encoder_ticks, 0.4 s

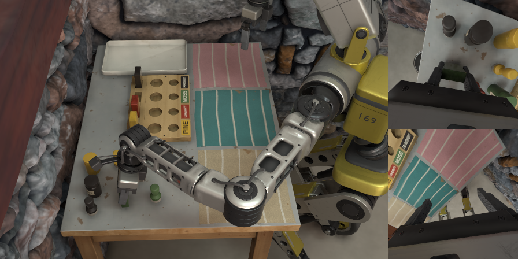R joints 147 20 -122 108 -40 73 -115, 345 -61 197, 0 0 -100, 0 -100 0, 110. L joints 95 90 -94 95 80 -80 43, 400 546 42, 20 16 -97, 60 -80 0, 43. Torso joints 234. Base. Camera -120 994 1004, 37 -57 -74, -84 -54 0
3723,2278,663,3281,1597,2883,737,110,3130,3074,978,3134,2956,1134,2540,43,234,0,0,2048

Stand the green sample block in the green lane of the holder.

3723,2278,663,3281,1597,2883,737,110,3169,3064,1039,3123,2966,1037,2522,30,234,0,0,2048
